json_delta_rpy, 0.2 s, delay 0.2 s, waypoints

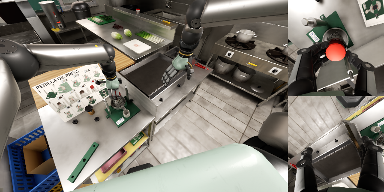R 514 -302 332, 0 0 -100, 0 100 0, 126, tips 0 -75 145, 23 74 147, 0 74 147, -23 74 147. L 622 57 184, 2 2 -100, 99 -15 1, 51, tips 0 34 145, 23 -27 146, 0 -35 147, -23 -27 146. Base. Camera 131 -19 726, 61 -15 -78, -24 -97 0

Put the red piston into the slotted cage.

{"right": {"position": {"x": -0.4, "y": -0.7, "z": 0.0}, "rotation": {"roll": -0.1, "pitch": -0.1, "yaw": 0.0}}, "left": {"position": {"x": -0.2, "y": 0.2, "z": -2.9}, "rotation": {"roll": -0.1, "pitch": -0.1, "yaw": 0.0}, "grip": 0.29, "thumb": {"thumb_x": 0.0, "thumb_y": -12.5, "thumb_z": -3.1}, "index": {"index_x": 0.0, "index_y": 3.7, "index_z": -0.7}, "middle": {"middle_x": 0.0, "middle_y": 14.0, "middle_z": -2.3}, "ring": {"ring_x": 0.0, "ring_y": 2.7, "ring_z": -0.1}}, "base": {"forward": -0.1, "left": -0.1, "turn_left": 0.0}}
